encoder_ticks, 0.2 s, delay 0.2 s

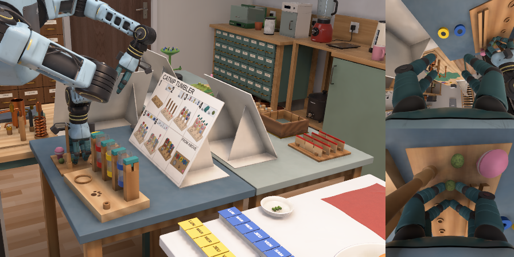R joints 61 -13 -118 86 63 -70 2, 208 120 25, -2 -1 -100, -33 95 0, 15, tips 18 -14 130, 19 17 131, -19 6 127, -19 -7 128. L joints 98 69 -116 106 -76 97 -57, 332 336 221, -50 3 -87, -5 -100 0, 50, tips 18 33 131, 19 -33 131, -19 -33 131, -19 33 131. Torso joints 795. Base. Camera 361 -1252 661, 16 92 -36, 99 -16 4
2739,1897,703,3023,2762,1256,2070,15,18,-14,130,19,17,131,-19,6,127,-19,-7,128,3164,2829,734,3259,1186,3153,1397,50,18,33,131,19,-33,131,-19,-33,131,-19,33,131,795,0,0,2048

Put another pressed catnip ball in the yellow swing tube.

2772,1878,752,3042,2799,1218,2039,0,18,-6,127,19,1,125,-19,1,125,-19,-2,125,3164,2829,734,3259,1185,3153,1396,50,18,33,130,19,-33,130,-19,-33,131,-19,33,131,795,0,0,2048
